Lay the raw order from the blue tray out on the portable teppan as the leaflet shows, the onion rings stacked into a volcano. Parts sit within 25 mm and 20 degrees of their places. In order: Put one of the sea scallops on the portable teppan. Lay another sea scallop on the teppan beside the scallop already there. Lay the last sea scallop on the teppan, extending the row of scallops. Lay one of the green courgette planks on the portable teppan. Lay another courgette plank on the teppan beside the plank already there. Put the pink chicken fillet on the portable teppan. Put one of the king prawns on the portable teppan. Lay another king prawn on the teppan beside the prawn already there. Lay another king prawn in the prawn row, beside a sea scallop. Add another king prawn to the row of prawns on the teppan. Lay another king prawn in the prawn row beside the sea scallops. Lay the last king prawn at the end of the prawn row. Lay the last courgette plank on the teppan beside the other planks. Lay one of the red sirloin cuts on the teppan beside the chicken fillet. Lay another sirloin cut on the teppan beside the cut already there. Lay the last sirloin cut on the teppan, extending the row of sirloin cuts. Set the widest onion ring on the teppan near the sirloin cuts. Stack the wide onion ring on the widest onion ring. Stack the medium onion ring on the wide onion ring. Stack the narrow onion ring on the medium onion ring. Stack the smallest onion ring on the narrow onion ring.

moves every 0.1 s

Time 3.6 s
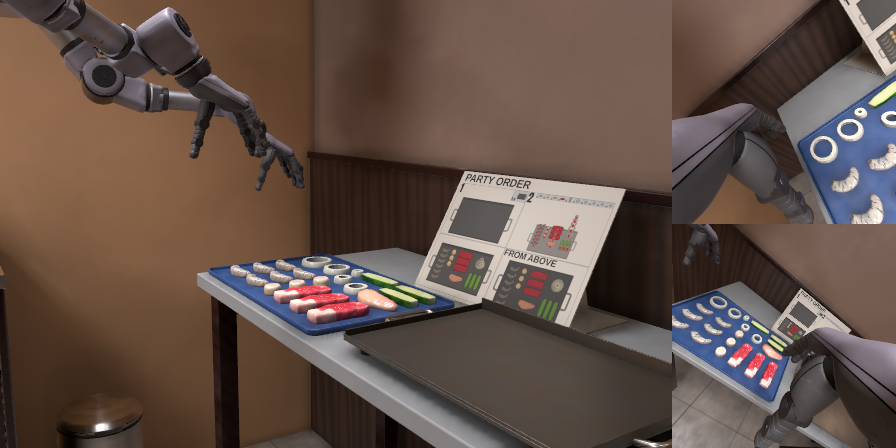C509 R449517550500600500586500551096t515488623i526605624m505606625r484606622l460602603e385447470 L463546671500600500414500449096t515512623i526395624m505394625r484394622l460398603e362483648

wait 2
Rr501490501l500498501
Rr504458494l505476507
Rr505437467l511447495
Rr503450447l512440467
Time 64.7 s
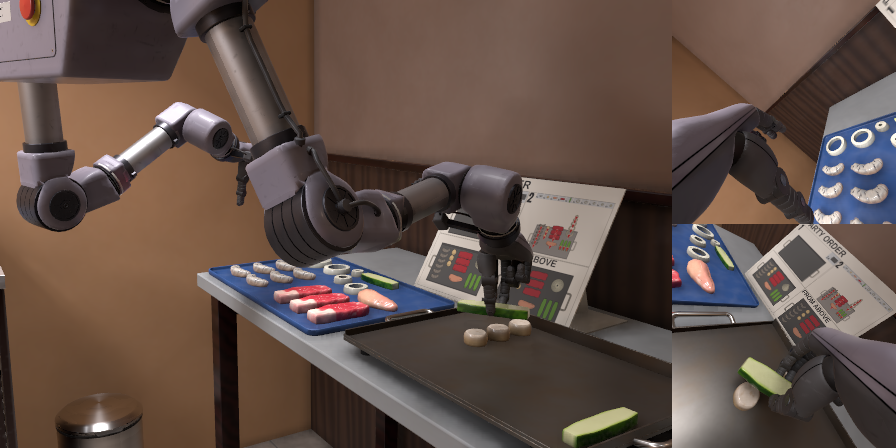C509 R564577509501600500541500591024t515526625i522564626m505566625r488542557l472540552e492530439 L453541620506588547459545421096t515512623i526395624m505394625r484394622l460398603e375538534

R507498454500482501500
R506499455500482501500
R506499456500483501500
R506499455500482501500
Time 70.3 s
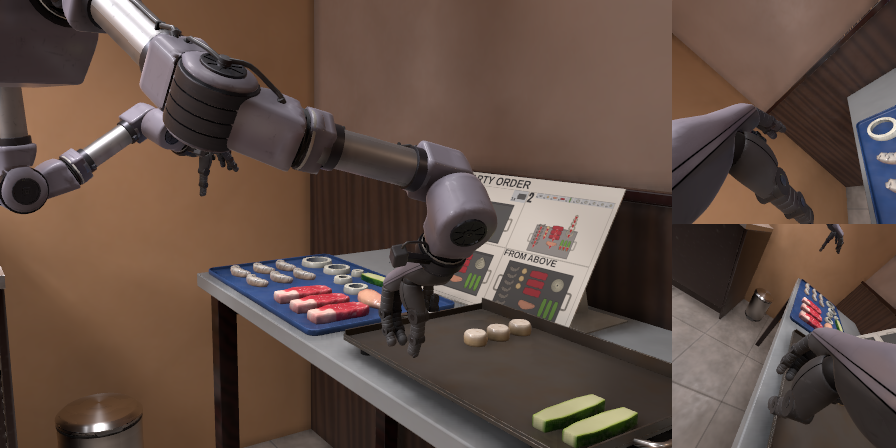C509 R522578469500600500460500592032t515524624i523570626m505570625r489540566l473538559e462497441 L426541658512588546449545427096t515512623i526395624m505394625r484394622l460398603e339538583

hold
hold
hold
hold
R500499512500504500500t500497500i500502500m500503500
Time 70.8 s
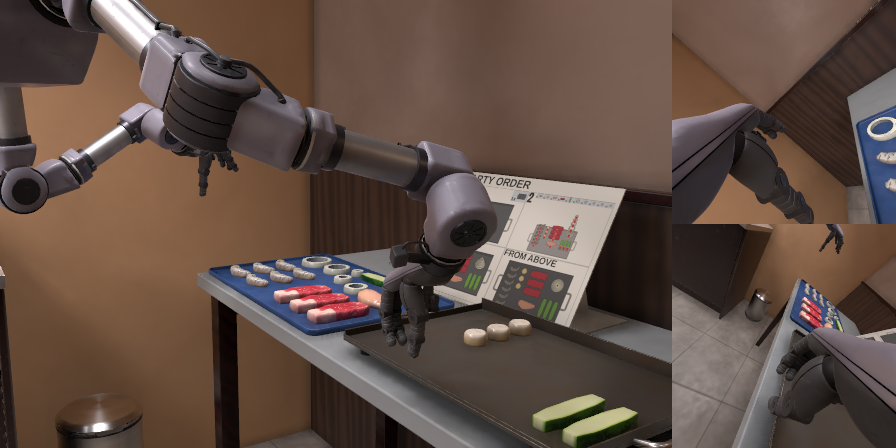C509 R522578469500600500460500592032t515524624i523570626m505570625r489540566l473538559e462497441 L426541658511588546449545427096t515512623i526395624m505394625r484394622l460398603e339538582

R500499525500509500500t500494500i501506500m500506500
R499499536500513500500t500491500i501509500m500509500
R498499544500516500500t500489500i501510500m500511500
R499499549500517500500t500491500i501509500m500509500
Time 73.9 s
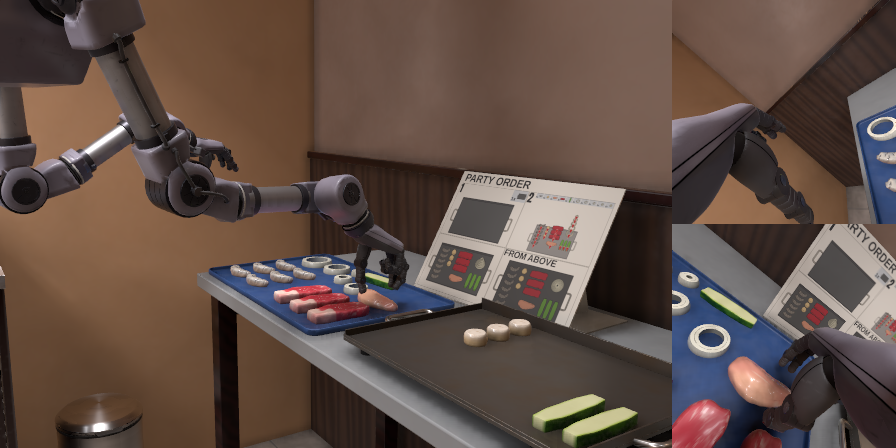C509 R521588581500600500587500550061t515509624i524585626m505585625r489540566l473538559e434530523 L426541658511588546449545427096t515512623i526395624m505394625r484394622l460398603e339538582

hold
hold
hold
R495503508
R491507515
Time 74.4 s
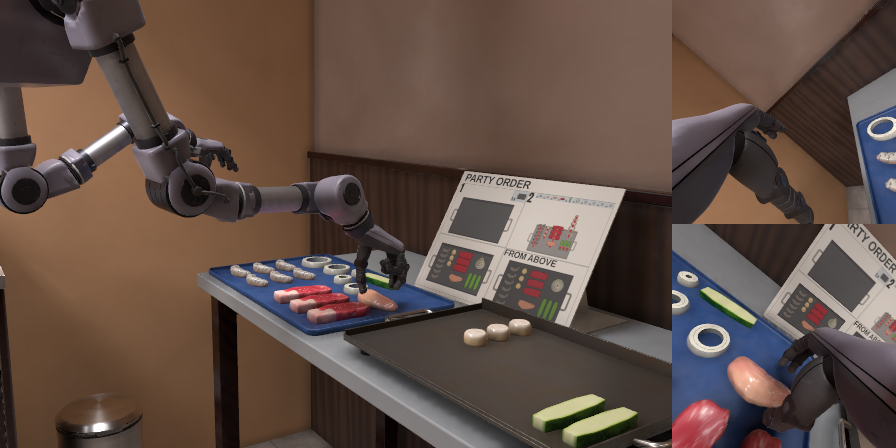C509 R521588581500600500587500550061t515509624i524585626m505585625r489540566l473538559e434530524 L426541658511588546449545427096t515512623i526395624m505394625r484394622l460398603e339538583

R492516513
R497521505t500502500m500498500
R500518499t500505500i500497500m500495500
R501510499m500495500
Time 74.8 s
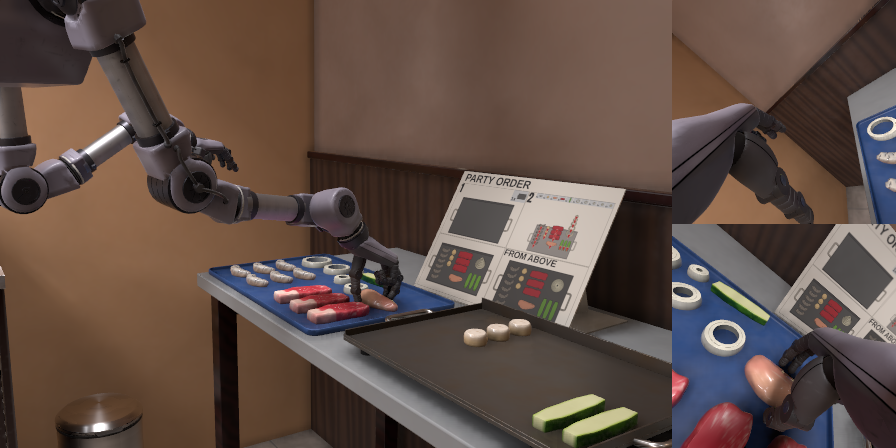C509 R519595585500600500587500550058t515511624i524584626m505583625r489540566l473538559e434529526 L426541658511588546449545427096t515512623i526395624m505394625r484394622l460398603e339539582

R500504500t500505500i500496500m500495500
Rt500504500i500496500m500495500
Rt500504500i500495500m500495500
Rt500504500m500498500
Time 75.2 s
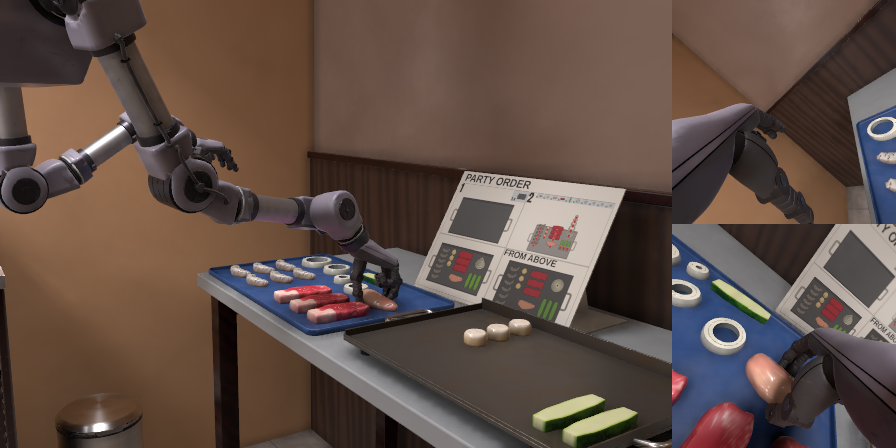C509 R519596585500600500587500550049t515515625i523580626m505577625r489540566l473538559e434529526 L426541658511588546449545427096t515512623i526395624m505394625r484394622l460398603e339538582

Rt500499500i499495500m500501500
Ri500497500m500501500
Rt500506499i500496499m500496499
Rt501515498i500494499m500493498r500500497l500500498
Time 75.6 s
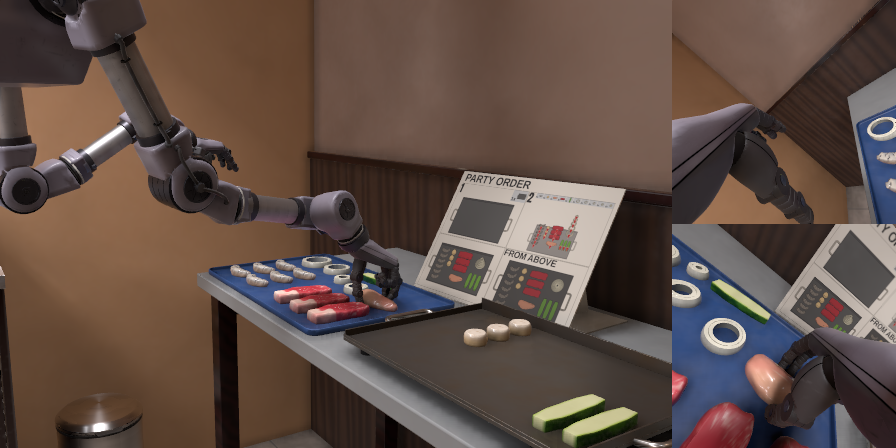C509 R519596585500600500587500550048t515514624i523578626m505577625r489540566l473538559e434529526 L426541658511588546449545427096t515512623i526395624m505394625r484394622l460398603e339538582

Rt501519497i499492499m500491498
Ri499491499r500500497l500500497
R500500500t501517497i499490498m500491498r500500497
R500498500m500490498r500500497l500500498
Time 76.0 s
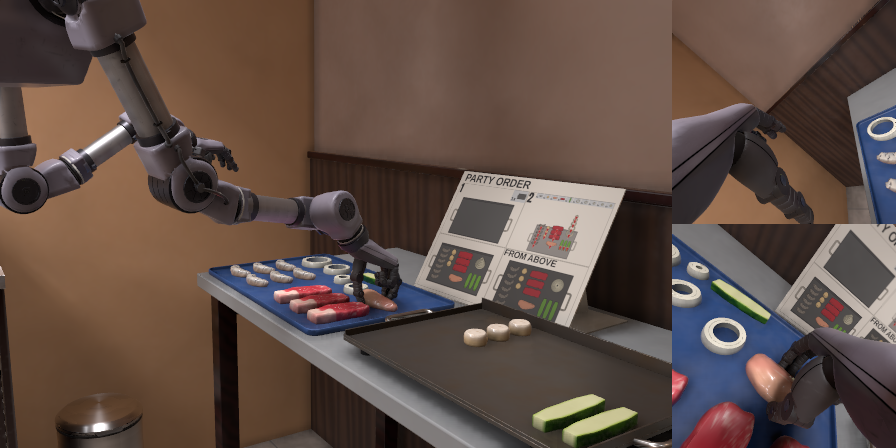C509 R519596585500600500587500550044t515517624i523577625m505575625r489540562l473538556e434529526 L426541658511588546449545427096t515512623i526395624m505394625r484394622l460398603e339538582

R500495500t502517497r500500497l500500498
R500491500
R500482500m500492498r500501497l500501498
R500475501
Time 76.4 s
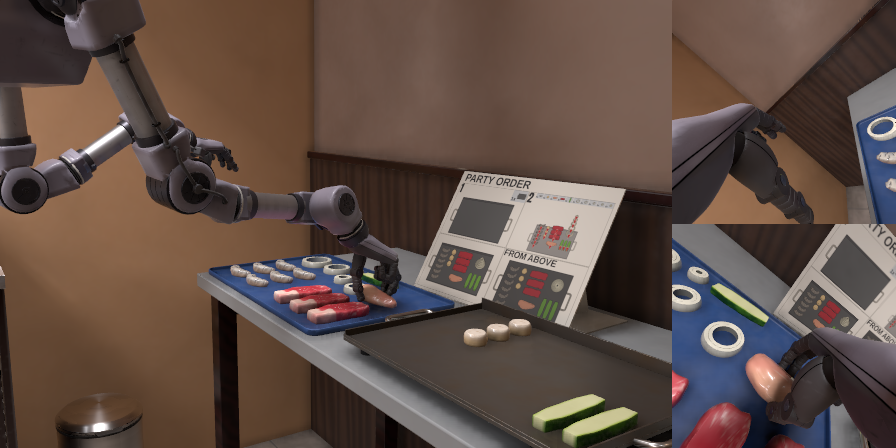C509 R519592584500600500587500550043t515517624i523576625m505574625r489540559l473538554e433529526 L426541658511588546449545427096t515512623i526395624m505394625r484394622l460398603e339539583

R501481501l500501498
Rr500501499l500501498
hold
hold
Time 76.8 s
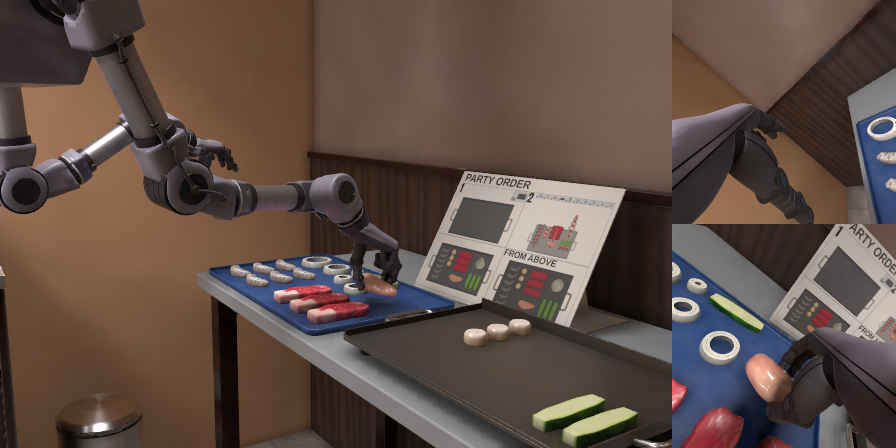C509 R519588585500600500587500550043t515517624i523576625m505574625r488541557l472540552e432529526 L426541658511588546449545427096t515512623i526395624m505394625r484394622l460398603e339539583

R502489495r500501499l500501499
R504479488
R507478475
R510483463
